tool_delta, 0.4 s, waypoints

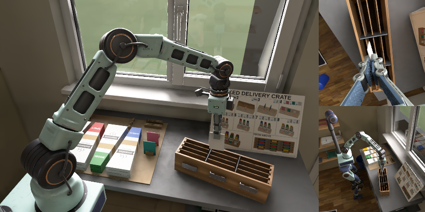R 225 609 722, 8 100 -5, 39 2 92, 2. Base. Camera 846, 0 55 84, 100 1 0

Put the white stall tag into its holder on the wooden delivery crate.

R375444540500496509499 B500500500
